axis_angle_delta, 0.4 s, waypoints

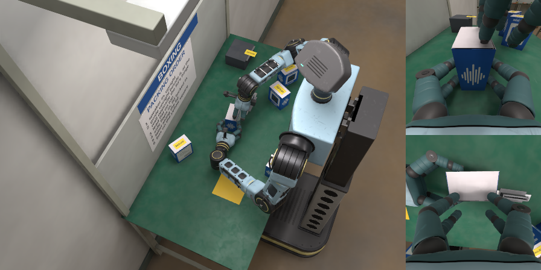R 370 -83 119, 13 2 -99, 13 -99 -1, 46, tips 19 -31 131, 19 31 131, -19 31 131, -19 -31 131. L 398 -41 54, 13 -96 -26, -99 -13 0, 48, tips 19 32 131, 19 -32 131, -19 -32 131, -19 32 131. Base. Camera 11 802 1690, 26 -40 -88, -90 -42 -8

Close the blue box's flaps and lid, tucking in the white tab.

right position: -0.2 -0.1 -0.6; rotation: -0.13 -0.99 0.10 0.1; gripper: 4.7; thumb: 0.0 0.0 0.0; index: 0.0 0.0 0.0; middle: 0.0 0.0 0.0; ring: 0.0 0.0 0.0
left position: 0.0 0.0 -0.1; rotation: 0.96 -0.26 -0.07 0.2; gripper: 3.3; thumb: 0.0 -0.6 0.0; index: 0.0 1.1 -0.2; middle: 0.0 1.0 -0.2; ring: 0.0 -1.0 -0.2
base: 0.0 0.0 0.0
